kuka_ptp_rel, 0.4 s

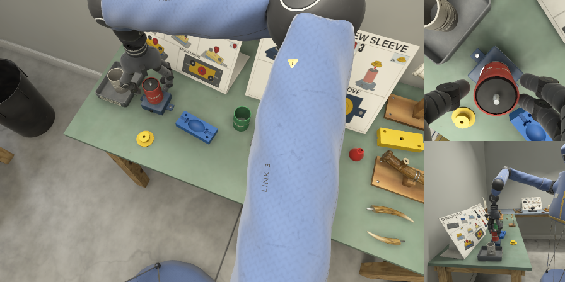R joints 111 3 -116 90 -64 20 -123, 764 151 106, 1 1 -100, 50 -87 0, 66, tips 0 -45 176, 15 44 178, -15 43 178. Torso joints 626. Base. Camera 285 -169 901, 38 10 -92, 21 -98 -2

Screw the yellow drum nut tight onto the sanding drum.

PTP_REL {A1 4.38, A2 1.25, A3 2.39, A4 3.84, A5 -1.63, A6 2.83, A7 2.41}
GRIP(51.3)
SET_thumb({thumb_x 0.0, thumb_y 4.8, thumb_z 0.0})
SET_index({index_x 0.0, index_y -4.7, index_z 0.0})
SET_middle({middle_x 0.0, middle_y -4.6, middle_z 0.0})
SET_torso({t1 1.1})
